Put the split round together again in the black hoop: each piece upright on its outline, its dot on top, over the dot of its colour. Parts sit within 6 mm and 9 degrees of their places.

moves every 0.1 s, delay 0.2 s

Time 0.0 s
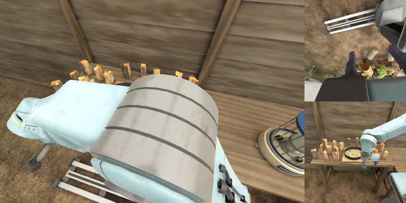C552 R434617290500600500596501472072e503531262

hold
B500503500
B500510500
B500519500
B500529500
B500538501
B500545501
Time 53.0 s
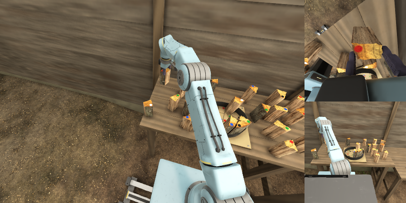C552 R525638419500600500558500581056e539578339

R543475483500534500500
R542484483500539499500
R542490483500542499500
R542494484500543500500
R540496485500543500500
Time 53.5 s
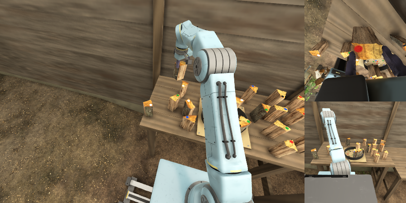C552 R545621411500600501590500543056e548559330

R539498485500542500500
R539499484499542500500
R541500483499543500500
R540501485500542499500
R539501485500542499500
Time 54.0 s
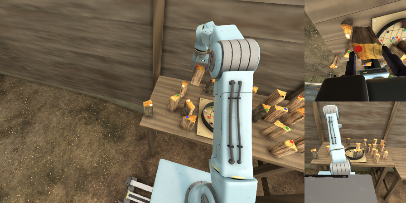C552 R570619400500600500589500455056e555550322

R539501484500542500500e503497497
R541500484500542500500
R541500484500542499500
R544501482499542499500
R546501481500538500500
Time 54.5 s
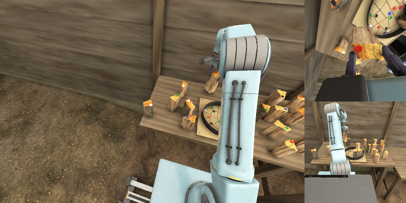C552 R592620392500600501530501405056e558548320

R547501482500530500500
R542501483500520500500
R532501487500511500500
R521501491
R513500495499501499500
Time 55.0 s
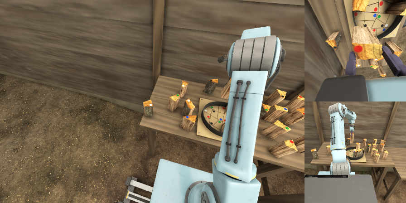C552 R615621382500600501474501404056e566549320

R506500498
R501499499500501500500
R500499500
hold
hold
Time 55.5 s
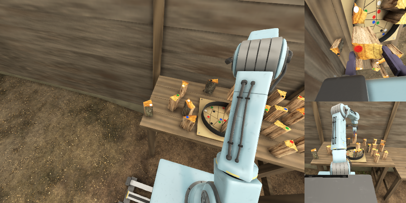C552 R620621380501600500471501404056e568549320

hold
R500502500
R500506500500501500500
R500513500
R500518500
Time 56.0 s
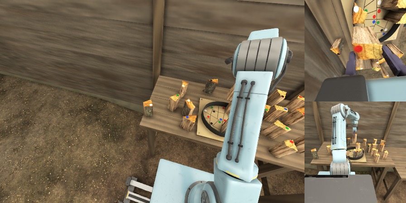C552 R620622380501600500470501404056e568549320

R500522500
R500526499
R500529500
R500531500
R500530500
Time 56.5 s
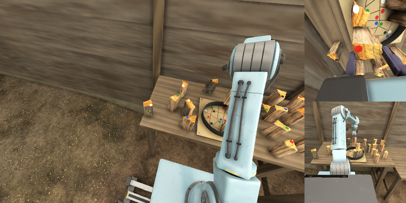C552 R620634380501600501470501405056e569552323

R500528499
R501524501
R502520502
R502515502
R502510501
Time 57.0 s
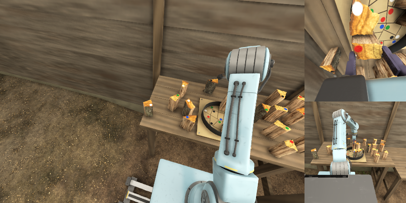C552 R621650380501600501470501405056e571560329

R501506501
R500503501
hold
hold
R500500501500500501510
R500500501501500500506
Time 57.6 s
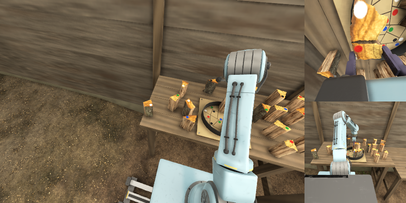C552 R621654381501600500470500405056e571562330

R500500501501500500500
hold
hold
hold
R500498501
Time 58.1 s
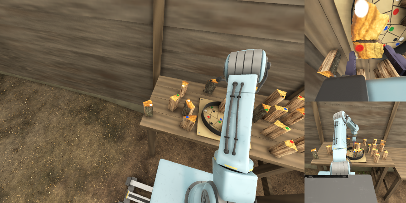C552 R621654381500600500470500405062e572562330

R501495502
R501486501
R499477503500499500495
R494477519499496499500
R489483537499492497491
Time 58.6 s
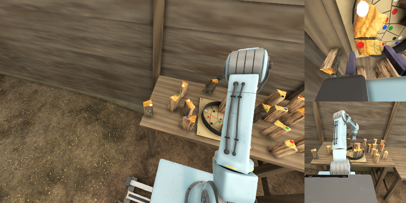C552 R621649381500600501470501405062e572561329

R486492548499487495500
R486498549499483494500
R487502549500482494500
R488503546500483495500
R489503538500488496500
